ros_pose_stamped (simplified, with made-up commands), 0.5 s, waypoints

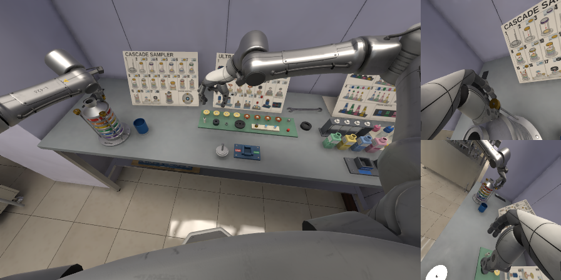R 601 -100 1072, 0 0 -100, 51 86 0, 57, tips 13 14 134, 25 88 136, 7 88 135, -11 44 71. L 803 404 1005, 0 0 -100, -93 -37 0, 17, tips 15 -31 135, 25 -68 135, 6 -61 133, -11 -46 60. Base. Camera 129 -10 1483, 58 -9 -81, -16 -99 0
right_pose: {position: {x: 0.6009, y: -0.0996, z: 1.0720}, orientation: {x: 0.262, y: 0.965, z: 0.000, w: 0.001}}
right_gripper: {position: 0.0574}
right_thumb: {thumb_x: 0.0126, thumb_y: 0.0141, thumb_z: 0.1339}
right_index: {index_x: 0.0254, index_y: 0.0877, index_z: 0.1355}
right_middle: {middle_x: 0.0070, middle_y: 0.0876, middle_z: 0.1354}
right_ring: {ring_x: -0.0106, ring_y: 0.0436, ring_z: 0.0711}
left_pose: {position: {x: 0.8033, y: 0.4036, z: 1.0054}, orientation: {x: 0.829, y: -0.560, z: -0.002, w: 0.001}}
left_gripper: {position: 0.0172}
left_thumb: {thumb_x: 0.0153, thumb_y: -0.0310, thumb_z: 0.1348}
left_index: {index_x: 0.0254, index_y: -0.0681, index_z: 0.1353}
left_middle: {middle_x: 0.0056, middle_y: -0.0607, middle_z: 0.1328}
left_ring: {ring_x: -0.0107, ring_y: -0.0463, ring_z: 0.0604}
base: {forward: 0.0000, left: 0.0000, turn_left: 0.000}

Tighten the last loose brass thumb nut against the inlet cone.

right_pose: {position: {x: 0.6006, y: -0.0997, z: 1.0720}, orientation: {x: 0.262, y: 0.965, z: -0.001, w: 0.000}}
right_gripper: {position: 0.0580}
right_thumb: {thumb_x: 0.0125, thumb_y: 0.0143, thumb_z: 0.1338}
right_index: {index_x: 0.0254, index_y: 0.0876, index_z: 0.1356}
right_middle: {middle_x: 0.0070, middle_y: 0.0868, middle_z: 0.1354}
right_ring: {ring_x: -0.0106, ring_y: 0.0435, ring_z: 0.0712}
left_pose: {position: {x: 0.8045, y: 0.4002, z: 1.0399}, orientation: {x: 0.879, y: -0.477, z: 0.000, w: 0.000}}
left_gripper: {position: 0.0320}
left_thumb: {thumb_x: 0.0142, thumb_y: -0.0262, thumb_z: 0.1338}
left_index: {index_x: 0.0254, index_y: -0.0747, index_z: 0.1353}
left_middle: {middle_x: 0.0065, middle_y: -0.0744, middle_z: 0.1345}
left_ring: {ring_x: -0.0107, ring_y: -0.0437, ring_z: 0.0672}
base: {forward: -0.0003, left: -0.0003, turn_left: 0.000}
